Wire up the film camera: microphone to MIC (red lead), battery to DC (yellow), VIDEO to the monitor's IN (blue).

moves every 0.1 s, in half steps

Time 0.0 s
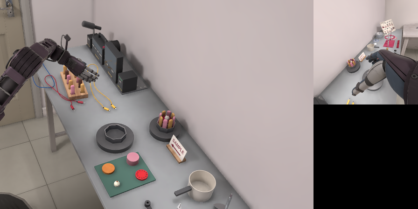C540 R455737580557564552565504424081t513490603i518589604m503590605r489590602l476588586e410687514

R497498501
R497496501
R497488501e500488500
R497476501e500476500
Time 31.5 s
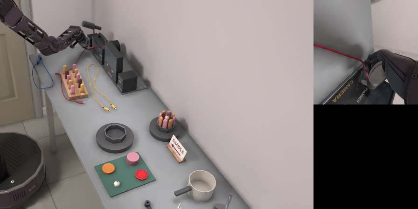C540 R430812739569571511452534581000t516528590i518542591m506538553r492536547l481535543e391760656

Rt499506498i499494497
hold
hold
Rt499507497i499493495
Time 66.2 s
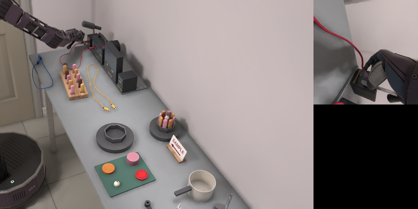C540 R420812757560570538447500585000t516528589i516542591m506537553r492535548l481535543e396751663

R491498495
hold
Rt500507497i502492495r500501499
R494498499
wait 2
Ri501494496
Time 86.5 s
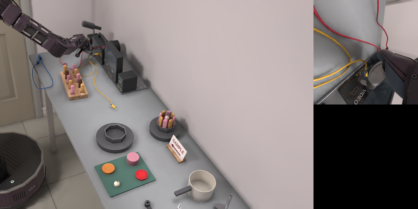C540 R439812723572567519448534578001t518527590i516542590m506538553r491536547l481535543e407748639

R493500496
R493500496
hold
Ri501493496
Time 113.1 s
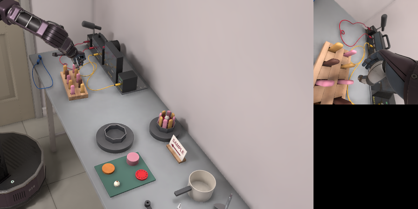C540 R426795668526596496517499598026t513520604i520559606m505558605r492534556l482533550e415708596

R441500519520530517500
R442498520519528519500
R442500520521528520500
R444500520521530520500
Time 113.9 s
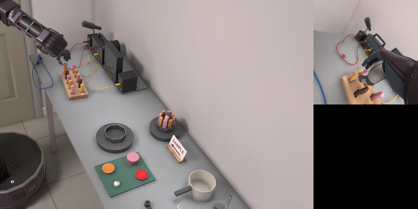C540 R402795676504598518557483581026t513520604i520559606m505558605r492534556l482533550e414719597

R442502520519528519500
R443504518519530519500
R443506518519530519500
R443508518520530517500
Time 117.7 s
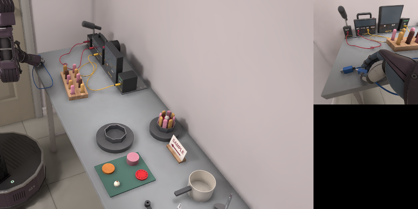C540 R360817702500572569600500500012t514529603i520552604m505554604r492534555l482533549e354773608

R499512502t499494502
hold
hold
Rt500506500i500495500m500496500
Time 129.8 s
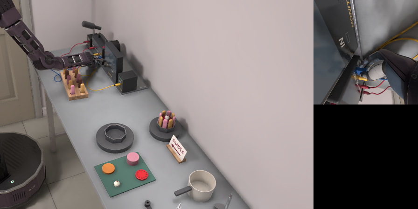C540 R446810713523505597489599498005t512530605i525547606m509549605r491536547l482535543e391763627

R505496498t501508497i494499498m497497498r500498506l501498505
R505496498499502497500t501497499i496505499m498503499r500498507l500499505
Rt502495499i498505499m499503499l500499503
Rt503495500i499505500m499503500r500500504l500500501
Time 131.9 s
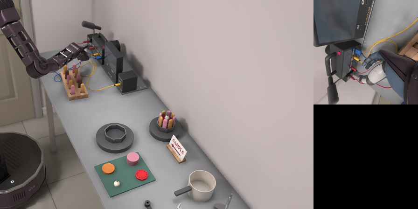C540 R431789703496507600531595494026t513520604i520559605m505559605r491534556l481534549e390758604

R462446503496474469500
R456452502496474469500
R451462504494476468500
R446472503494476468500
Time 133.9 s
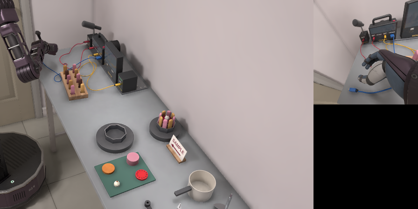C540 R376795704454559567588518544026t513520604i520559605m505559605r491534556l481534549e380760597

R461556505494474468500
R464554504495476470500
R467546503495480475500
R474538502495484479500
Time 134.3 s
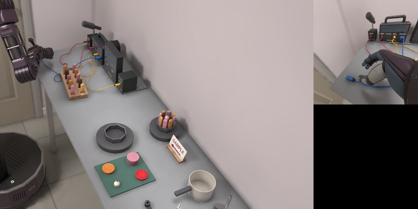C540 R369806704457570558582503557026t513520604i520559605m505559605r491534556l481534549e377763600

R483522502498490487500
hold
hold
R499500502500500500500
R499500502
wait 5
R499502502
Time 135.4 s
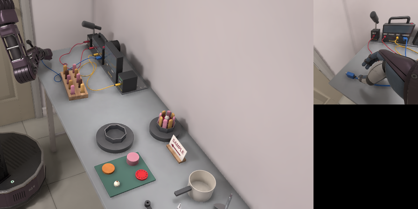C540 R368808704458571556580500560026t513520604i520559605m505559605r491534556l481534549e375764600

hold
hold
R498500504i500499500m500499500l501499501
R487506516498502499500t500502500
R474514532498504499500t501509498i499496499m500496498r500500498l501499500
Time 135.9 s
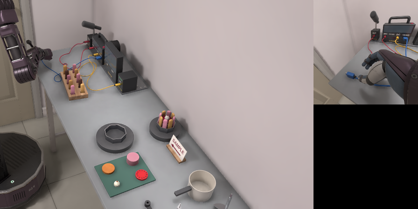C540 R368809705458572556580500560025t513521604i520558605m505558605r491534556l482533550e375765601

R463522544498506499500t500503500i500499500m500498500r500500499l501500500
R463530549499506497500t501508498i499496499m500495499r500500498l500500499
R473534535t500499501i500500501m500500501r500500501l500500501e464524535
R485536519t500507498i500496499m500497499r500500499l500500499
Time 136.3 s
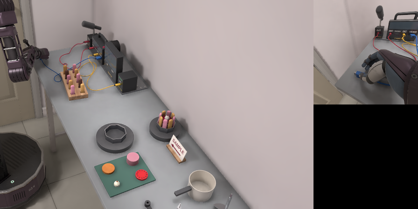C540 R361814714461573557582500557014t514527603i519555605m505554604r491534554l482533549e365771609

R495530506t499499501i501500500m500499500r500500501l500500501
R499522502t499496501i500501500m500501500
Ri500502501m500502501
R499504502
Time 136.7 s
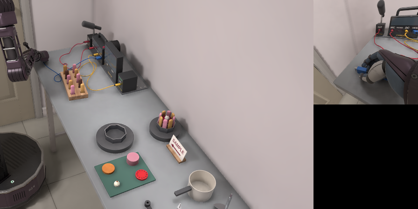C540 R361819714461572557582500557017t513525604i520555605m505555605r491534555l482533550e364772611

hold
Rt500504500i500495500m500496500
hold
Rt500505500i500495500m500496500
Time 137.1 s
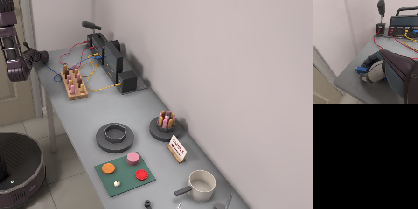C540 R361819714461572557582500557012t512527604i520552605m505552605r491534555l482533550e364772611

Rt500504500i500495500m500496500
Rt500504500i500495500m500496500
Rt500499500i500499500m500495500
R499502502t501507498i499497499m500498499
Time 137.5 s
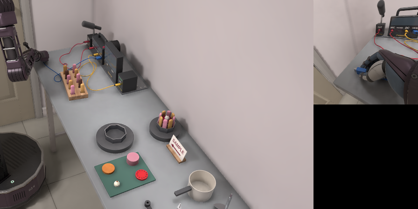C540 R361819714461572557582500557010t512527605i520549606m505549606r491534555l482533550e364772611

Rt502514495i499494497m500495497r500500498l501500498
Rt502521492i498491496m499493496
Rr500500497
Rt501513496i499493498m499495498l501500498
Rt502514495i499492497m500494497r500500498
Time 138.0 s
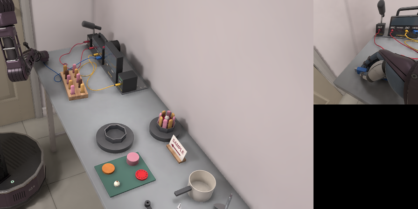C540 R361819714461572557582500557007t512530604i519549605m505549605r491534553l482533548e364772611

Rt502516494i499491497m500493497r500500498l500500498
Rt502519492i498490496m500492496r500500498l500500498
Rt501513496i499493498m499495498r500500498
Rr500500498l500500498
Rr500500498
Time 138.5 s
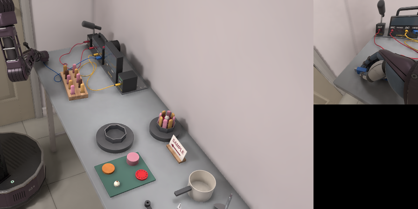C540 R361819714461572557582500557007t512529604i520549605m505550605r492533550l482533545e364772611

R502496501499502502500t502516494i498492497m500493497r500501498l500501498
R508476502500504504500t502518493i498491496m500492496
R518452500502506510500t502516494i498492497m500493497r500501499
R538450500504514518500t502513496i499493498m499494498r500501499l500501499
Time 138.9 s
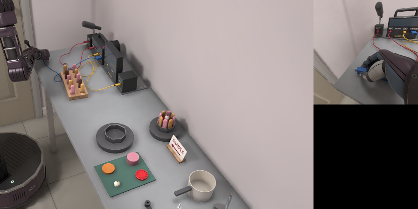C540 R363814714460571558584502555007t512529604i520549605m506549605r492534548l482534543e366771610

R557464498507520526500
R566474499508524531500t502514495i499492497m499494497r500501499
R570474500508524531500t501513495i499493497
R568474499508526531500r500501499e537484494
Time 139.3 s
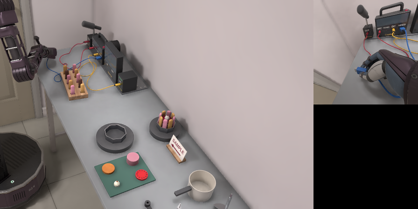C540 R375808714457560567589517542007t513529604i520549605m505549605r492535547l482535543e372769608

R569474498508526531500m500495498e537484494
R569476498508524531500
R569476498508524531500
R566476499506524532500
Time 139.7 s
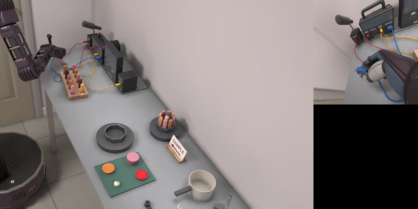C540 R389802714457546578589535528007t512529604i520549605m505550605r492536547l482535543e379766607

R566476499506524532500t501514495m500494497
R566474499508524531500t501513496
R567476497508526531500t501514495
R566478494507526531500
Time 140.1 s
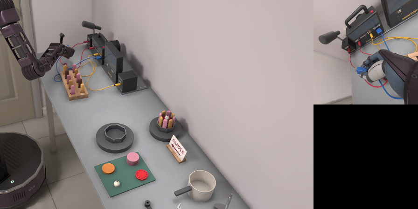C540 R403797713462532587583554516007t512529604i520549605m505550605r492536547l482535543e384763607

R564480490507526531500t502516494i499492497m499493497
R562486485508524531500t502518493i498491497m499492496
R561490478508524531500t502516494i498492497m499493497e529474488
R562494472508524531500t502513496i499493498m500494498e529472484
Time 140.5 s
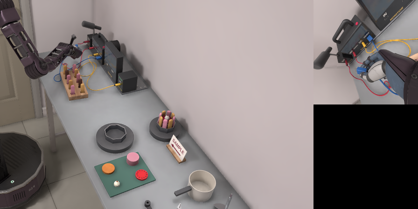C540 R416793711472520594571570506007t512530604i520549605m505550605r492536547l482535543e389759605

R561498466507524531500
R560502464506526532500
R558502463506524532500t502514495m500493497
R558506463508524531500t502513496m500494497
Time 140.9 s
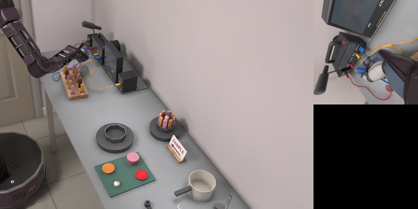C540 R429793704485511598554584499007t512529604i521549605m505550605r492536547l482535542e393754602

R555510463508524531500
R553518464508526531500t502514495m499493497
R551524468506526532500
R547534470506524532500
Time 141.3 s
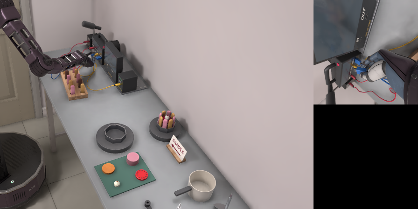C540 R441796696501504600533594496007t512529604i521549606m505550605r492536547l482535542e396751601

R543542475507524531500i498493497
R542550477508524531500t502516494i498492497m499492496
R541552478508524531500t502518493i498491496
R534544482506522528500m500491496
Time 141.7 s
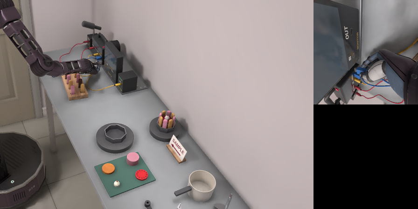C540 R450805691516500599511599498007t512529604i520549605m505550605r492536547l482535542e395755606

R526536484504518522500
R515520490502510513500t502516494i498492497m500493496
R505508496t502513495i498494498m499494497
hold
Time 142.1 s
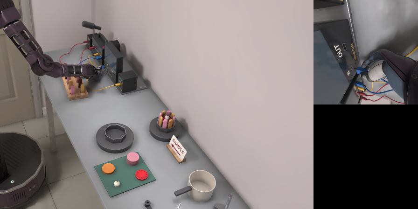C540 R454810689524500597500600500007t512530604i520549605m505550605r492536547l482535542e394758610

Ri499493498
Rt502513496
hold
hold
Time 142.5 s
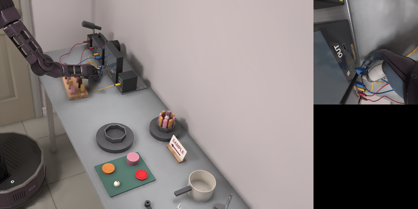C540 R454810689524500597500600500007t512529604i520549605m505550605r492536547l482535542e394758610

R504498505495498509500
R512496506492496516500
R514496507t502514495
R510498507t502513495
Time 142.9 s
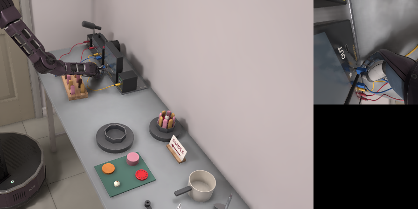C540 R456810689522505597493600496007t512529604i520549606m505550605r492536547l482535542e397756612

R508498506
R508498506500500500500
Rt503514495
Rt503516495i498492497m500493497
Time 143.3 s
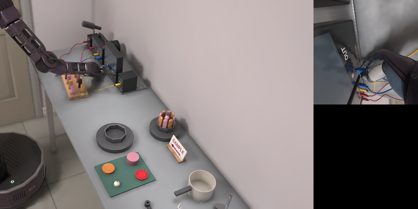C540 R457810690522505597493600496007t512529604i520549605m505550605r492536547l482535542e398756614

R503498504t504518493i498491496m500492496
Ri498490496m500491496
hold
Rt504518493
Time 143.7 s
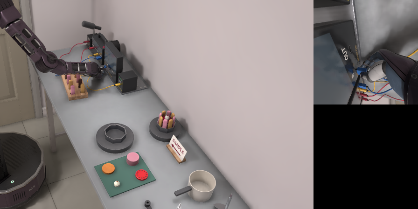C540 R457810690522505597493600496007t512530604i520548605m506550605r492536547l482535542e398756614

hold
R503496506
R505496507
R507496508
R507496508
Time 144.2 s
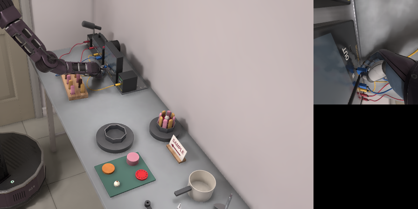C540 R458810690522505597493600496007t512530604i520548605m506550605r492536547l482535542e398756615

R507496508
hold
hold
Rt505518493
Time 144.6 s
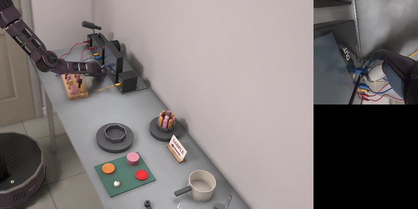C540 R458810690522506597493600496007t511530604i520548605m506550605r492536547l482535542e398755615

Rt507526488i498487495m498487494
R507496508t507529485i497485494m498486493
Rt507530484i497484493m499485492
Rm501486493
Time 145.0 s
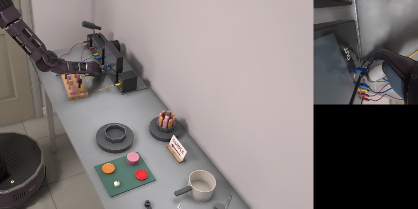C540 R458810690522505597493600496006t511530604i519549605m503549604r492536547l482535542e399755616

R507498508t507529485
R511496510
R512494511
R512494511
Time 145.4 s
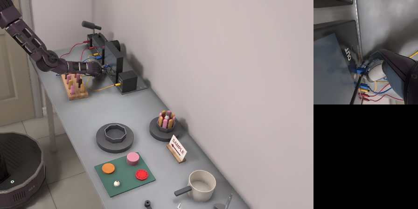C540 R459810691522506597493600496006t512530604i522548605m506550605r492536547l482535542e399755616

hold
hold
R514494512
R517494516t508529484i495484492m499485492
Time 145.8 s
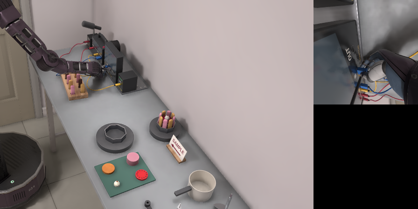C540 R459810691521506598492600496006t511531604i522548605m506550605r492536547l482535542e399755617

R517494516
Rt505529485i496485493m498486493
R509496509
R499496502
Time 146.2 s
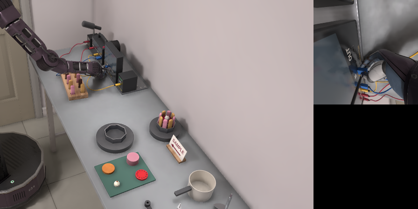C540 R459810691522506597492600496005t511531603i523548605m508549605r492536547l482535542e399755618

R494498499
R492500498
R492498498
hold
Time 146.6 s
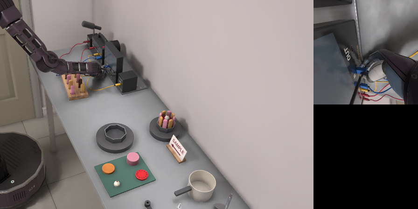C540 R458810691522505597493600496006t512530604i524548605m509550605r492536547l482535542e398756615

R498498499
R500500500
hold
R500498500
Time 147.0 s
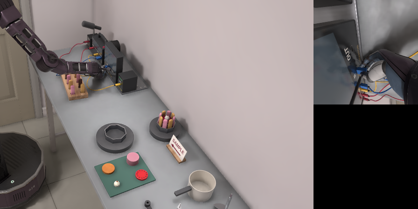C540 R459810691522505597493600496006t512531603i524548605m509550605r492536547l482535542e398756616

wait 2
R502498501
R504498502
R507498504
R508496506
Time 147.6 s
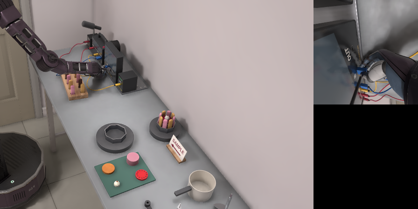C540 R459810691522505597493600496005t511531603i524548605m509550605r492536547l482535542e399756616

hold
hold
R499500502500500500500
hold
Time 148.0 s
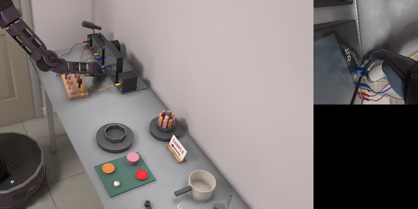C540 R459810691522505597492600496006t511531603i524548605m508550605r492536547l482535542e399756617

R501500503
hold
R499500502500500500500
Ri493484493
hold
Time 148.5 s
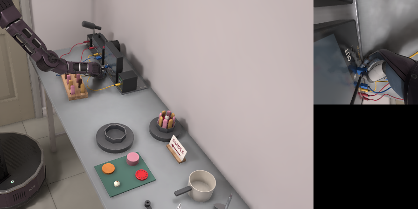C540 R459811691521505598492600497005t511531603i524547605m509550605r492536547l482535542e399756617

hold
R499500502500500500500
hold
hold
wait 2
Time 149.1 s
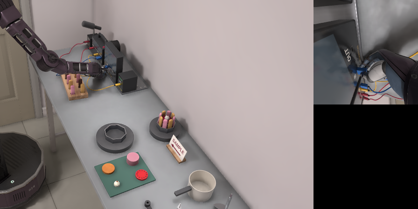C540 R459811691521505598491600497005t511531603i524547605m509550605r492536547l482535542e399756617

R501498503t502517494i496491497m497492497
R505496503499502497500t500502500i499499500m500499500
R507496504t500498500i500502500m501502500
R504496505499502497500t501496499i501504499m501504499
Rt501496499m501504499
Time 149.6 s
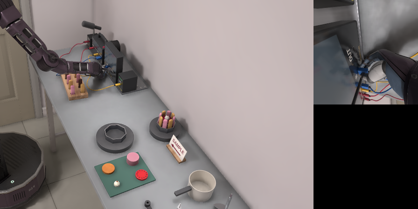C540 R460810691522505597492600497011t511528603i524550605m509553605r492536547l482535542e399756617

Rt501497500i501503500
Rt500499500m500501500
Ri501503501
hold
R500498500
hold
R498500499i502503500
